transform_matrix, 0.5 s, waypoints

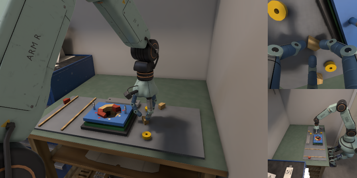R 423 -127 53, -1 0 -100, 85 52 0, 30, tips 0 -22 147, 20 12 147, -20 12 146. Base. Camera -138 -256 417, 87 27 -41, 28 -96 -4
matrix: -0.519 0.854 -0.007 0.423 0.854 0.520 0.003 -0.127 0.006 -0.004 -1.000 0.053; gripper: 0.030; thumb: 0.000 -0.022 0.147; index: 0.020 0.012 0.147; middle: -0.020 0.012 0.146
base: 0.000 0.000 0.000

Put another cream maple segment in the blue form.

matrix: -0.514 0.858 -0.007 0.424 0.858 0.514 0.003 -0.126 0.006 -0.004 -1.000 0.036; gripper: 0.018; thumb: 0.000 -0.016 0.147; index: 0.015 0.009 0.147; middle: -0.016 0.010 0.147
